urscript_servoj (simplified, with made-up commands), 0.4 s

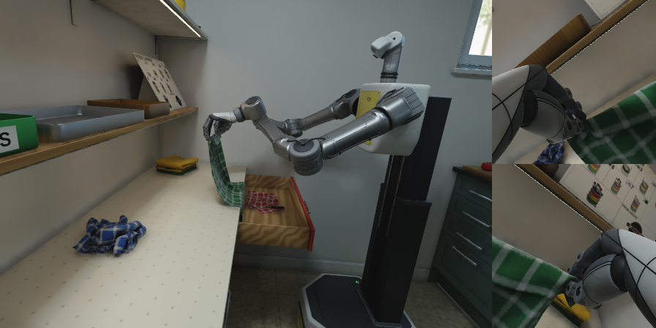R joints 46 39 -43 100 7 -74 64, 789 -218 1081, 41 -6 -91, 90 -12 42, 0, tips 18 46 133, 25 57 136, 5 56 135, -11 51 131. L joints 56 25 -48 95 5 -78 63, 788 57 1106, 42 0 -91, -91 0 -42, 0, tips 18 -45 134, 26 -57 136, 7 -56 136, -11 -51 131. Torso joints 800. Base. Camera 597 1216 1313, 2 -96 -26, -100 -4 7
right: servoj([0.8113, 0.6848, -0.7454, 1.7459, 0.1189, -1.2828, 1.1139])
right: rq_move(255)
right: set_thumb([0.018, 0.046, 0.133])
right: set_index([0.025, 0.057, 0.136])
right: set_middle([0.005, 0.056, 0.135])
right: set_ring([-0.011, 0.051, 0.131])
left: servoj([0.9696, 0.4425, -0.8410, 1.6595, 0.0906, -1.3642, 1.1074])
left: rq_move(255)
left: set_thumb([0.018, -0.045, 0.134])
left: set_index([0.026, -0.057, 0.136])
left: set_middle([0.007, -0.056, 0.136])
left: set_ring([-0.011, -0.051, 0.131])
set_torso([0.800])
set_base([0.000, 0.000, 0.0000])

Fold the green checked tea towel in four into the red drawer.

right: servoj([0.7893, 0.7248, -0.7161, 1.9099, 0.1156, -1.3955, 1.1147])
right: set_thumb([0.022, 0.078, 0.115])
right: set_index([0.020, 0.034, 0.124])
right: set_middle([0.005, 0.046, 0.129])
left: servoj([0.9686, 0.4688, -0.8272, 1.8140, 0.0937, -1.4906, 1.1118])
left: set_thumb([0.019, -0.054, 0.131])
left: set_index([0.024, -0.051, 0.133])
left: set_middle([0.007, -0.054, 0.134])
